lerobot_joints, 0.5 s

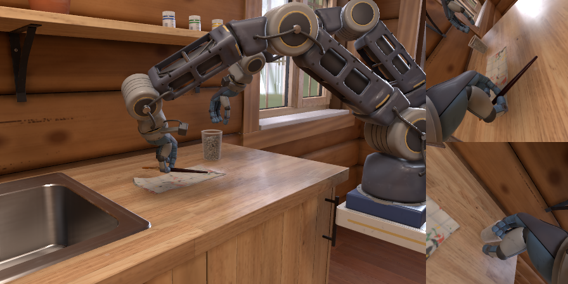R joints -30 33 20 85 -53 48 78, 689 236 153, 0 1 -100, 100 -3 0, 32, tips 12 17 104, 18 62 105, 4 62 106, -10 62 102. L joints 58 47 7 73 30 75 -121, 592 512 62, 0 0 -100, -55 84 0, 2, tips 14 -26 90, 16 -44 91, 5 -38 52, -9 -36 47. Torso joints 534. Camera -30 964 292, 70 -68 -20, -70 -72 0
{"right_j1.pos": -30.0, "right_j2.pos": 33.1, "right_j3.pos": 20.2, "right_j4.pos": 84.7, "right_j5.pos": -53.0, "right_j6.pos": 48.2, "right_j7.pos": 78.2, "right_grip.pos": 40, "right_thumb_x.pos": 12.5, "right_thumb_y.pos": 16.8, "right_thumb_z.pos": 104.2, "right_index_x.pos": 17.7, "right_index_y.pos": 61.8, "right_index_z.pos": 105.4, "right_middle_x.pos": 3.5, "right_middle_y.pos": 62.0, "right_middle_z.pos": 105.6, "right_ring_x.pos": -10.5, "right_ring_y.pos": 62.2, "right_ring_z.pos": 102.1, "left_j1.pos": 58.0, "left_j2.pos": 47.4, "left_j3.pos": 7.2, "left_j4.pos": 73.4, "left_j5.pos": 30.2, "left_j6.pos": 75.2, "left_j7.pos": -121.2, "left_grip.pos": 2, "left_thumb_x.pos": 14.4, "left_thumb_y.pos": -26.4, "left_thumb_z.pos": 90.2, "left_index_x.pos": 15.9, "left_index_y.pos": -43.7, "left_index_z.pos": 91.4, "left_middle_x.pos": 5.3, "left_middle_y.pos": -37.9, "left_middle_z.pos": 52.5, "left_ring_x.pos": -8.9, "left_ring_y.pos": -35.6, "left_ring_z.pos": 46.6, "t1.pos": 534.2}

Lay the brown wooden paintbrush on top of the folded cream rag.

{"right_j1.pos": -30.0, "right_j2.pos": 33.1, "right_j3.pos": 20.2, "right_j4.pos": 84.7, "right_j5.pos": -53.0, "right_j6.pos": 48.2, "right_j7.pos": 78.2, "right_grip.pos": 41, "right_thumb_x.pos": 12.4, "right_thumb_y.pos": 16.9, "right_thumb_z.pos": 104.9, "right_index_x.pos": 17.5, "right_index_y.pos": 62.3, "right_index_z.pos": 105.6, "right_middle_x.pos": 3.6, "right_middle_y.pos": 62.2, "right_middle_z.pos": 105.5, "right_ring_x.pos": -10.4, "right_ring_y.pos": 62.3, "right_ring_z.pos": 102.1, "left_j1.pos": 54.6, "left_j2.pos": 40.3, "left_j3.pos": 6.8, "left_j4.pos": 86.5, "left_j5.pos": 39.8, "left_j6.pos": 57.2, "left_j7.pos": -109.0, "left_grip.pos": 0, "left_thumb_x.pos": 14.8, "left_thumb_y.pos": -29.0, "left_thumb_z.pos": 88.6, "left_index_x.pos": 16.5, "left_index_y.pos": -39.5, "left_index_z.pos": 89.3, "left_middle_x.pos": 5.2, "left_middle_y.pos": -37.4, "left_middle_z.pos": 52.8, "left_ring_x.pos": -8.4, "left_ring_y.pos": -35.1, "left_ring_z.pos": 47.0, "t1.pos": 534.2}
